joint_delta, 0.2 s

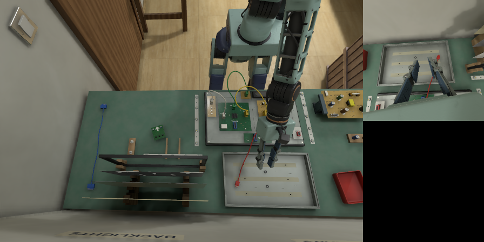R joints 14 26 14 121 41 -5 123, 606 -11 158, 61 1 -80, 16 -98 11, 31. Torso joints 348. Base. Camera 725 -276 880, -36 -6 -93, -2 100 -5

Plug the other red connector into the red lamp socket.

R499549498477495422574500
